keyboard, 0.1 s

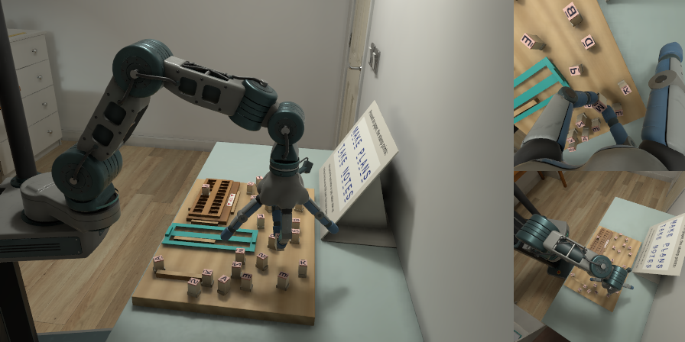R 68 531 778, 0 100 0, 14 0 -99, 16, tips 0 -17 157, 120 0 141, 0 18 157, -118 0 143. Base. Camera 635, 1 43 90, 100 -3 0

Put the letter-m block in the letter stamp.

> a15 r1 w17 q7 x3 index 1 0 -2
